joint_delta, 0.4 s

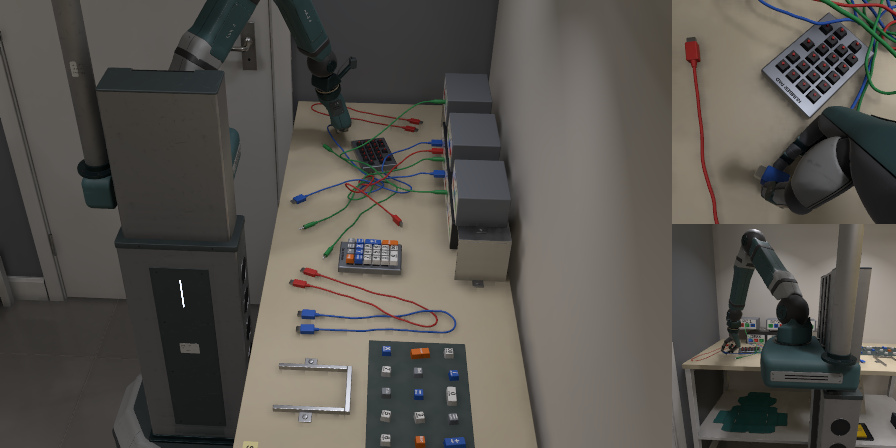R joints 44 35 120 12 116, 434 -324 32, 70 8 -71, -64 -38 -67, 8, tips 15 28 124, 16 58 126, 7 45 62. Torso joints 665. Base. Camera -1554 -421 1184, 80 4 -60, 5 -100 0

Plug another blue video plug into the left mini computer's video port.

R500503501499590492t502511497i502489497m500500500 B500500500
